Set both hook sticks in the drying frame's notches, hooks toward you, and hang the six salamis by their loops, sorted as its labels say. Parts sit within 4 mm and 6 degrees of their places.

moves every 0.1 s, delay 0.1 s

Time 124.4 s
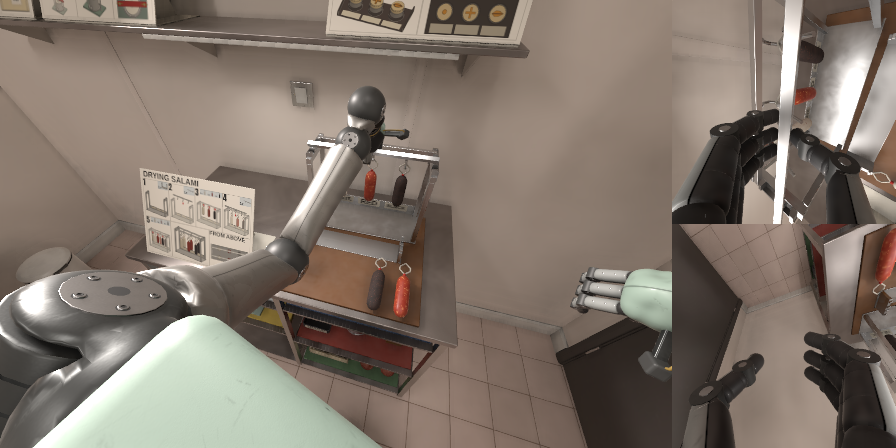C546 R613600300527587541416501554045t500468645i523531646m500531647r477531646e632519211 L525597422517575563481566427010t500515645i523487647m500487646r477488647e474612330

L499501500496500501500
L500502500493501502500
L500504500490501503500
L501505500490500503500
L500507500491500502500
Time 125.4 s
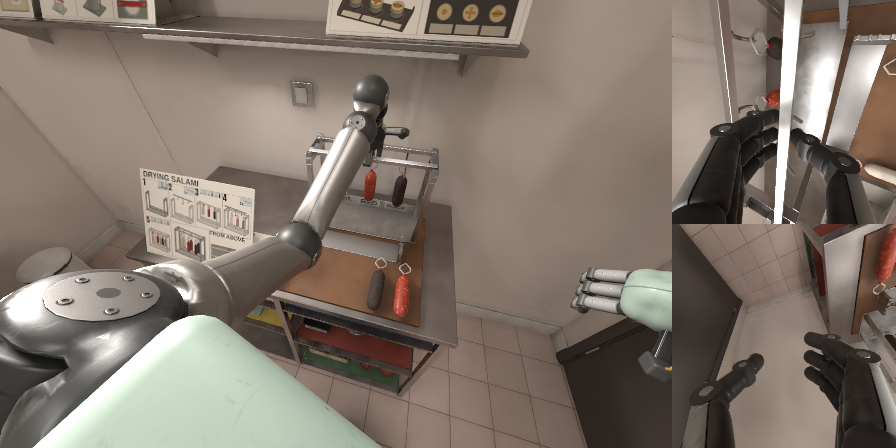C546 R613600300527587541416501554045t500468645i523531646m500531647r477531646e632519211 L525603422512589543477545414010t500515645i523487647m500487646r477488647e481604334

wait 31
Lt500490496i500506498m500504499r500507497
hold
hold
L499499499
hold
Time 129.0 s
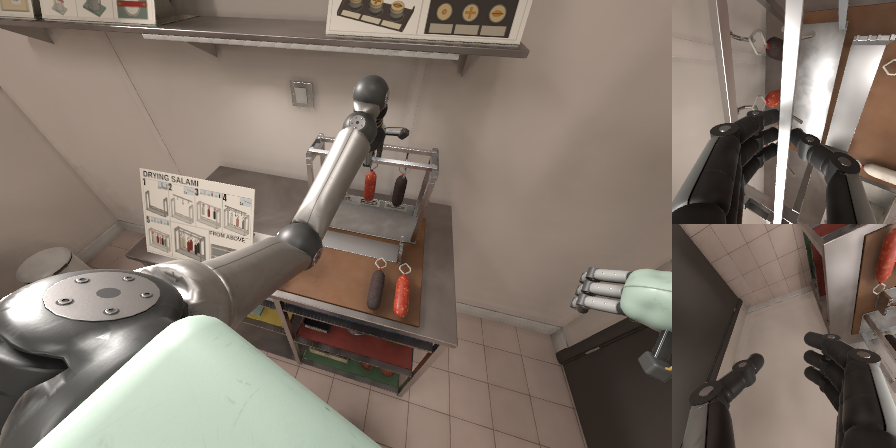C546 R613600300527587541416501554045t500468645i523531646m500531647r477531646e632519211 L525603422512589543477545413010t500515645i523487647m500487646r477488646e481604334

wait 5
L499500499t500494498i500503499m500502500r500504499
Lt500499500i500501500m500501500r500501500
Lt500501500i500499500m500499500r500499500
L498498498
L498496497502500499500t500501500i500499500m500499500r500499500
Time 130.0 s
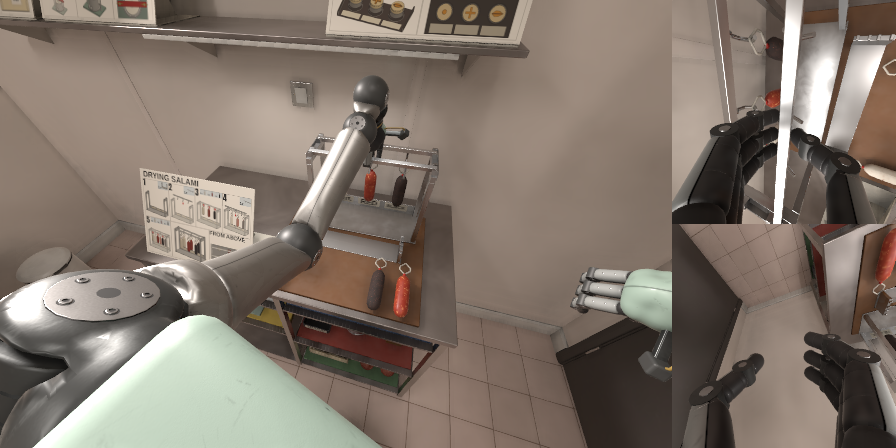C546 R613600300527587541416501554045t500468645i523531646m500531647r477531646e632519211 L525603422512589543477545413011t500516645i523487647m500487647r477487647e481604334

L497493494505500499500i500499500m500499500r500499500
L495489486510500498500t500505499i500495499m500495499r500496499
L492488478514500496500t500508499i500491499m500492499r500490499
L487491469515498495500t500511500i500489500m500489500r500488500
L483496462514496494500t500512500i500488500m500488500r500487500
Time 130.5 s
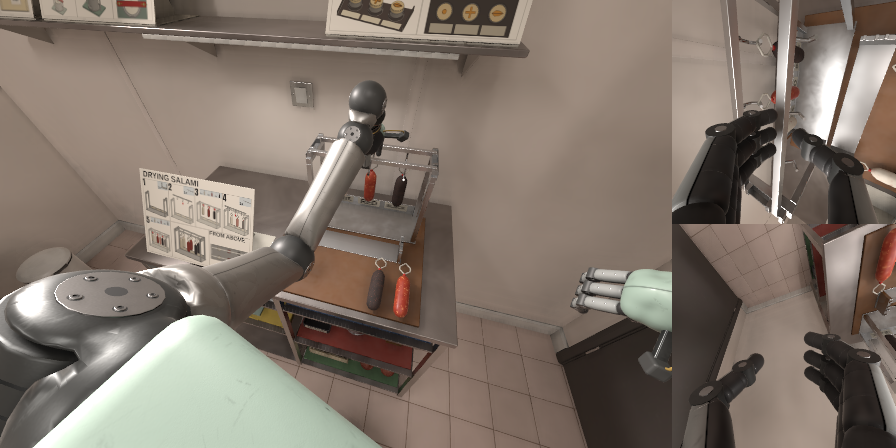C547 R613600300527587541416501554045t500468645i523531646m500531647r477531646e632519211 L524600418514584553479555419017t500518645i523484647m500484646r477485646e475611330

L477507464509491492500t500513500i500488500m500488500r500488500
L471518470504486490500t500513500i500488500m500487500r500488500
L466527477499482489500i500491500
L462533480495480488500
L461535482493479488500
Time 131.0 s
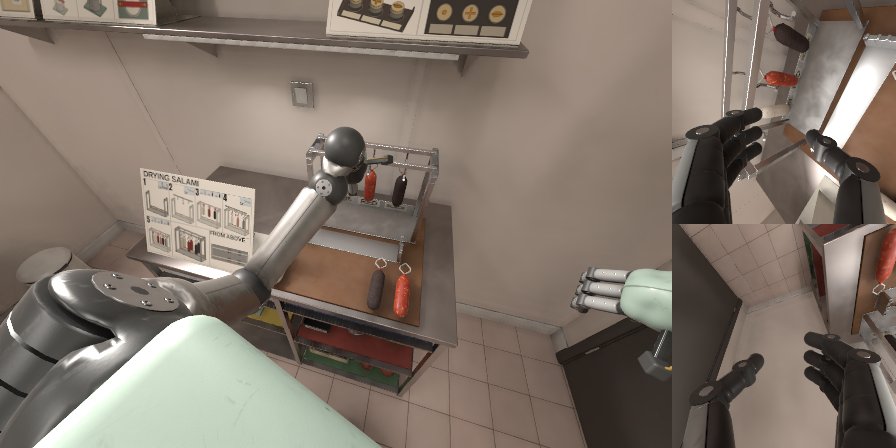C546 R613600301527587541416501554045t500468645i523531646m500531647r477531646e633520212 L511605400514571569505570428053t500536645i523466647m500466646r477466646e451625319

L461536482493478488500
L462535482493478487500
L462534483493478487500
L462535482493478488500
L462535482494478488500
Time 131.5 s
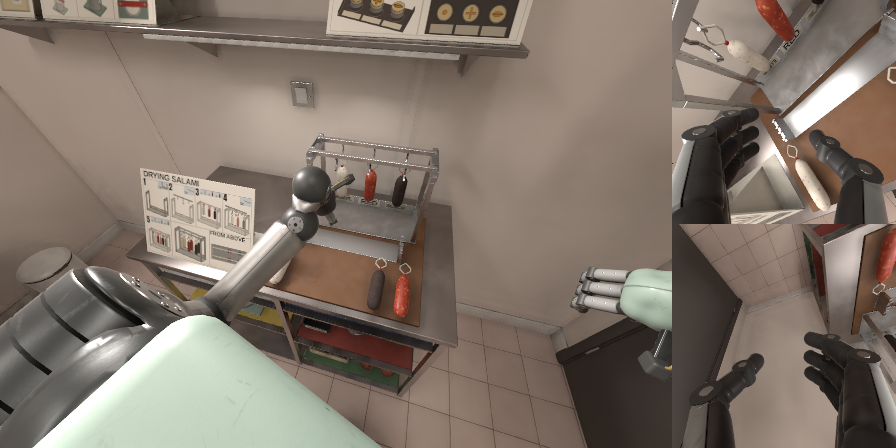C546 R614600301527587541416501554045t500468645i523531646m500531647r477531646e633520212 L490624390506577564549554431057t500538645i523463646m500463646r477464646e432630305

L462535482494478488500
L463534482493479488500
L464534482494479488500
L465534483494479488500
L466532484494480488500
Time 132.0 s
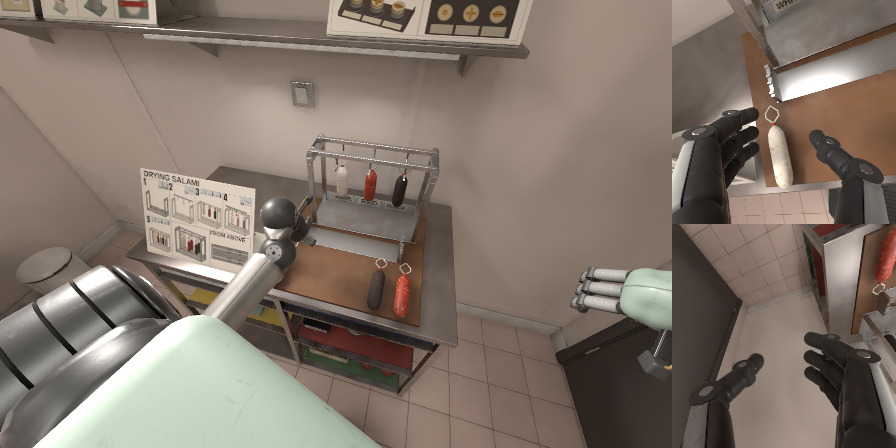C546 R614600301527587541416501554045t500468645i523531646m500531647r477531646e633520212 L470644381502583556584530454058t500538645i523463646m500463646r477464646e427636283

L470528486495482490500
L479521489496487493500
L486514493497492496500
L493506497499496498500
L497501499
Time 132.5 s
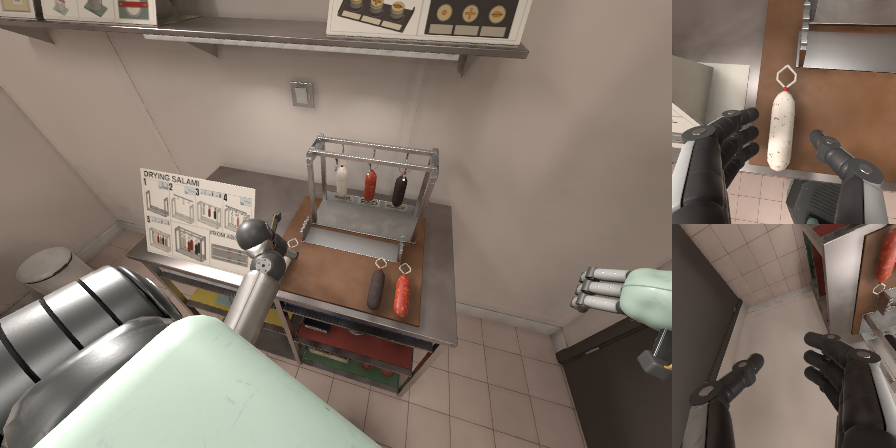C546 R614600301527587541416501554045t500468645i523531646m500531647r477531646e633520212 L455658374501587549597511478058t500538645i523463646m500463646r477464646e442641268

hold
hold
hold
hold
L500499500
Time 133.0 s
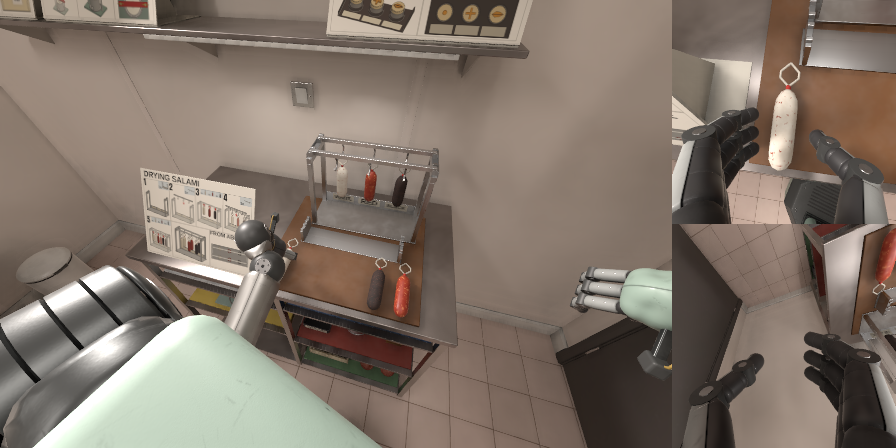C546 R614600301527587541416501554045t500468645i523531646m500531647r477531646e633520212 L455658374501587549597510479058t500538645i523463646m500463646r477464646e443641267

hold
hold
hold
L499502502498501500500
L499506504494501499500
L499512508490501499500
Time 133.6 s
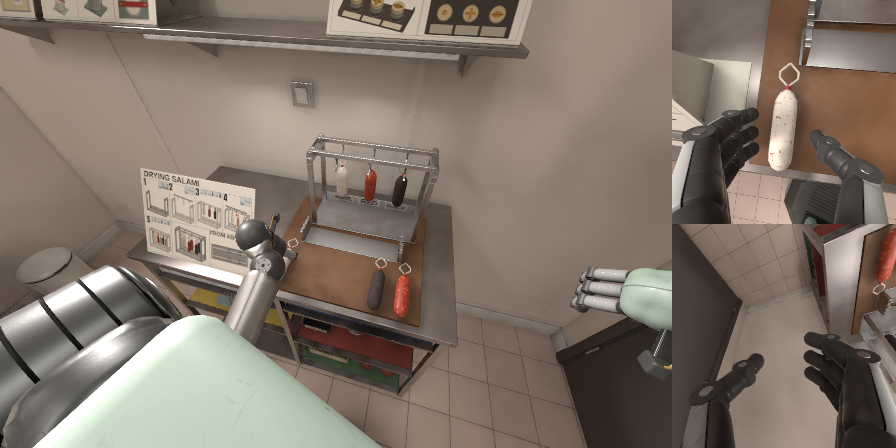C546 R614600301527587541416501554045t500468645i523531646m500531647r477531646e633520212 L455658375501588548597510478058t500538645i523463646m500463646r477464646e443641269

L499517511487502498500
L499520512487503498500
L500521510489502498500
L500519507492501499500
L501516504494501499500
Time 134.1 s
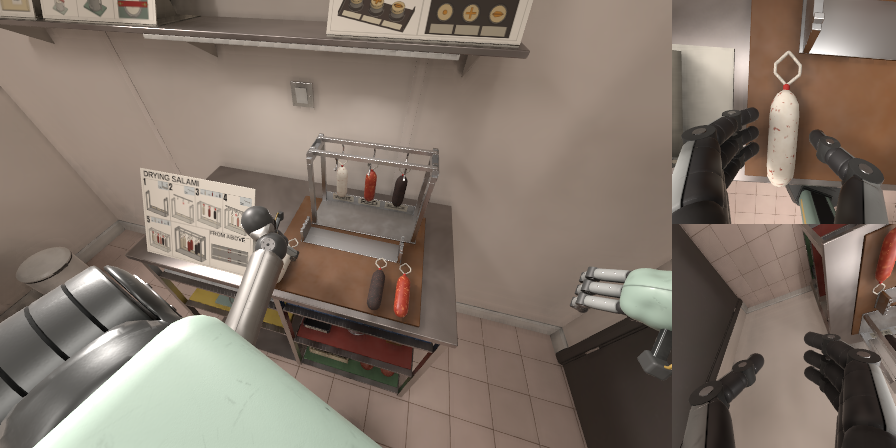C546 R614600301527587541416501554045t500468645i523531646m500531647r477531646e633520212 L455668380505596528597502474058t500538645i523463646m500463646r477464646e447641281

L501512502
L500508501
L500503501500500500500
L500500500
hold
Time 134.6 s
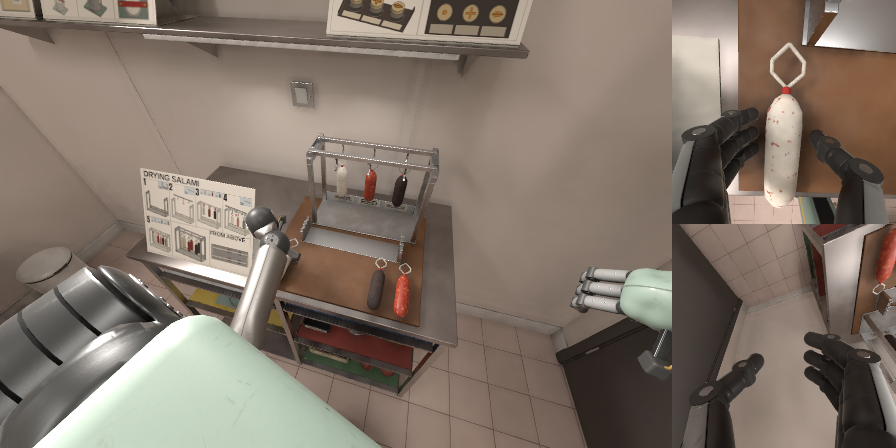C546 R614600301527587541416501554045t500468645i523531646m500531647r477531646e633519212 L455675382507597522596500473058t500538645i523463646m500463646r477464646e451640285

hold
Lt500498500i500502500m500502500r500502500
Lt500495500i500505500m500505500r500505500
Lt500491500i500509500m500508500r500509500
Lt500489500i500511500m500511500r500511500
Lt500498500i500501500m500501500r500501500
Lt500494499i500503500m500503500r500503500
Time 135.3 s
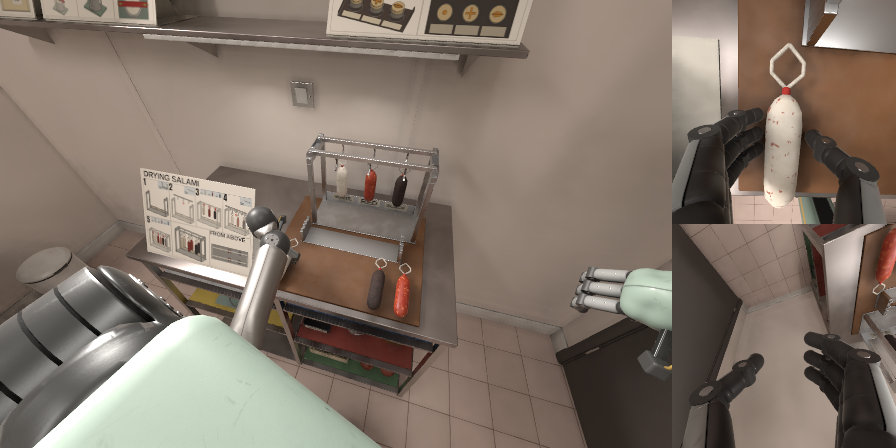C546 R614600301527587541416501554045t500468645i523531646m500531647r477531646e633520212 L455674382506597522596500473045t500532645i523470647m500470646r477471647e451640285

Lt500489497i500505499m500505499r500505499
Lt500480494i500511498m500511498r500511498
Lr500511498
Lt500482494i500510497m500511497r500512497
L499498499i500510497
L499494499
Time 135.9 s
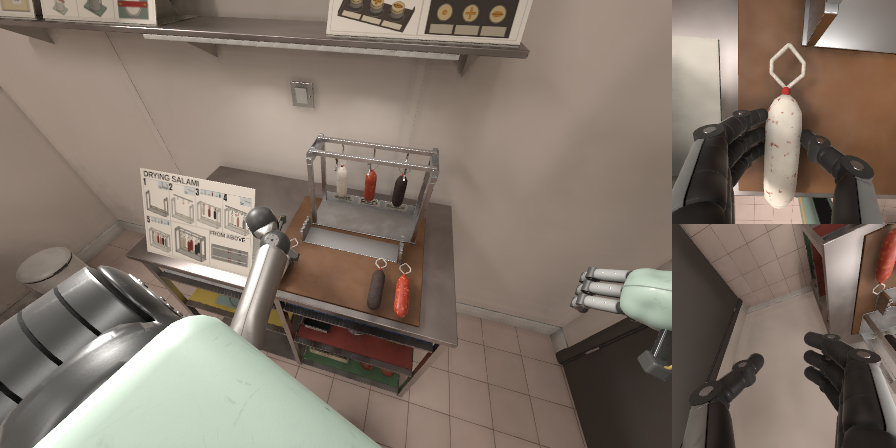C546 R614600301527587541416501554045t500468645i523531646m500531647r477531646e633520212 L455674381506597522596500473035t500526644i523474646m500473646r477473647e451640284

L499488499i500510498m500511498
L500480500502500501500
L502473503505499502500
L506470506510499502500
L509469510516498503500
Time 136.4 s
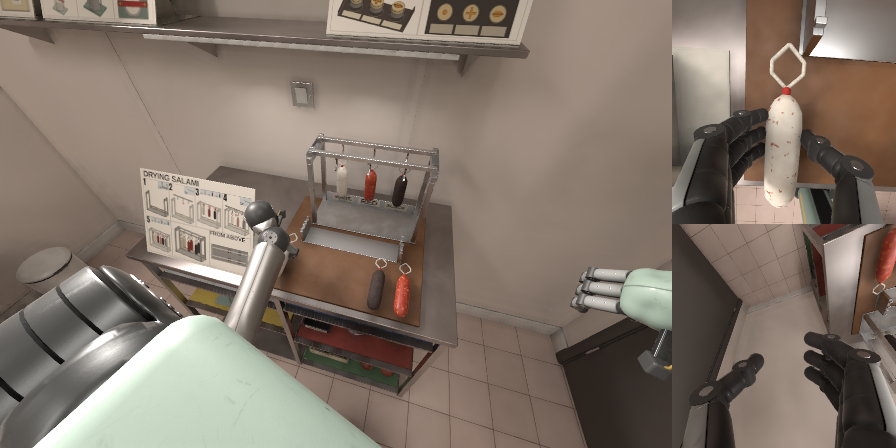C546 R614600301527587541416501554045t500468645i523531646m500531647r477531646e633519212 L456667382505596526596502474035t500526644i523474646m500473646r477474647e446640286

L512470514520497505500
L513472517523497506500
L514473518525497506500
L514473517524497505500
L516475516525498503500e468486516
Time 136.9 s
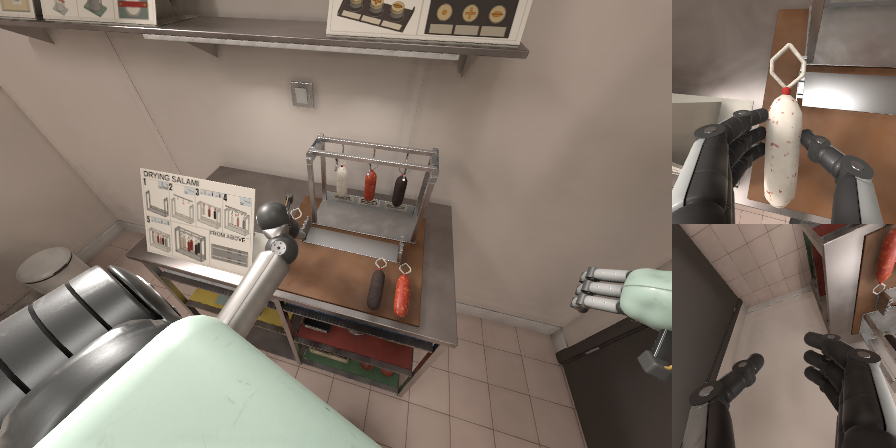C546 R614600301527587541416501554045t500468645i523531646m500531647r477531646e633520212 L462650391495580560596520482035t500526644i523474646m500474647r477474647e433638284

L519477513524499501500e487493509
L524482506523502497500e501503489
L528484501522504493500e501506475
L530488496522507490500e496504473
L531489495522508489500e491500478
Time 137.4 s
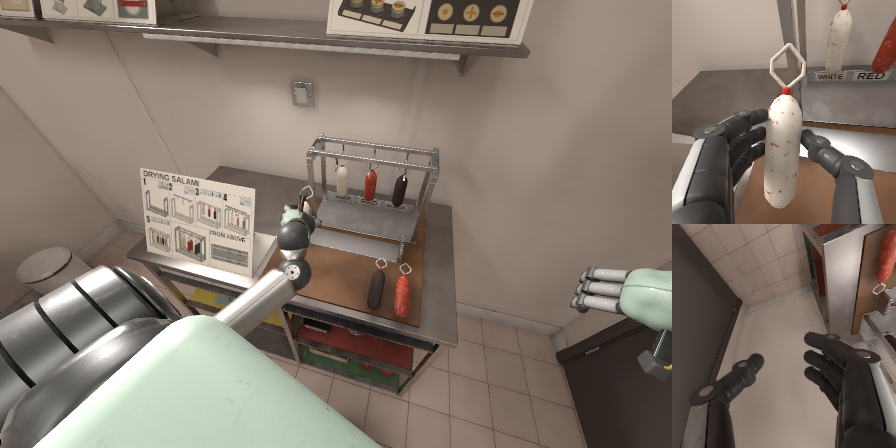C546 R614600301527587541416501554045t500468645i523531646m500531647r477531646e633520212 L475639397496547588597523492035t500526644i523474646m500474647r477474647e425635283

L529492498520509489500e492499487
L527494505519509489500e496499496
L524497514518508489500e500499506
L519498523517508490500
L514500529515507492500
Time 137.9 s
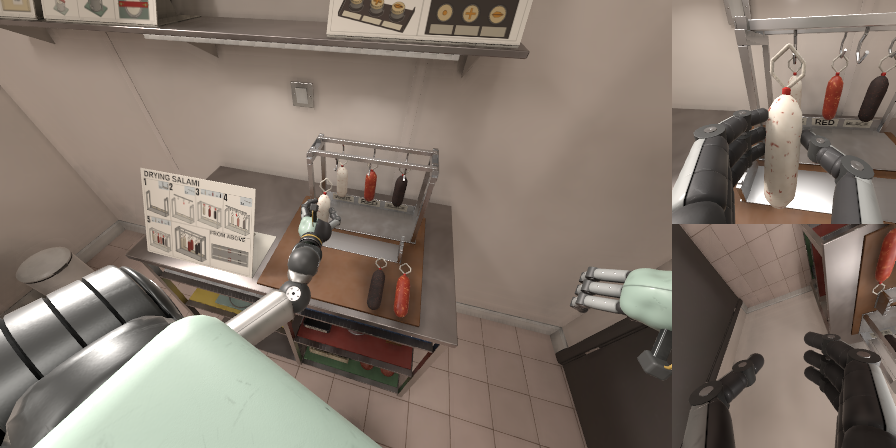C546 R614600301527587541416501554045t500468645i523531646m500531647r477531646e633520212 L491634400517510598598508483035t500526644i523474646m500474647r477474647e423635279

L509501530512505494500
L505500523508503495500
L502500515505502497500
L501500506
L500498501
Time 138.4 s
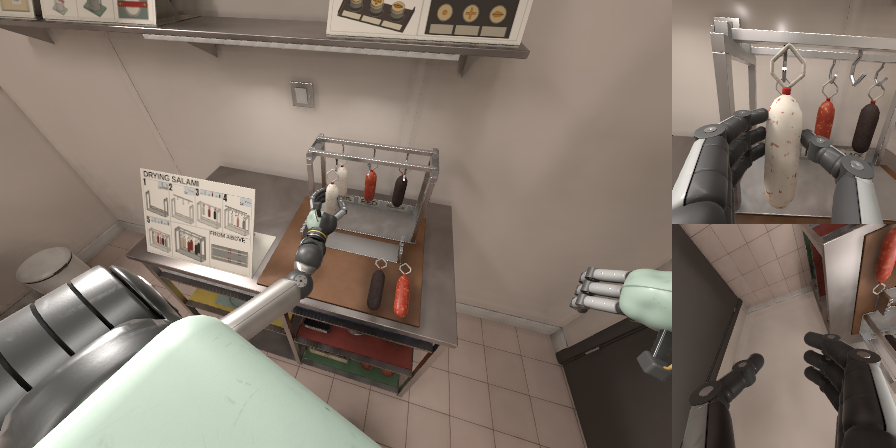C546 R614600301527587541416501554045t500468645i523531646m500531647r477531646e633520212 L496634413525488596597502475035t500526644i523474646m500474647r477474647e428636287

hold
hold
L499499502501501499500
L500500506502501499500
L501500510503500499500
